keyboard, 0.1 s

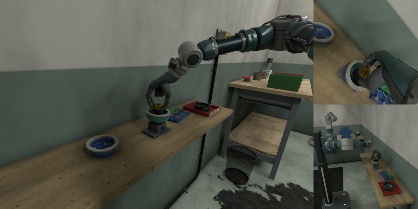R 17 200 610, 2 100 0, -89 2 46, 37, tips 15 21 124, 24 72 125, 6 72 125, -10 40 64, -21 39 59. Base. Camera 1165, 2 31 95, 100 -5 0

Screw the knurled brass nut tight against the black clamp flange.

> f1 s1 q7 x1 ring 0 0 1
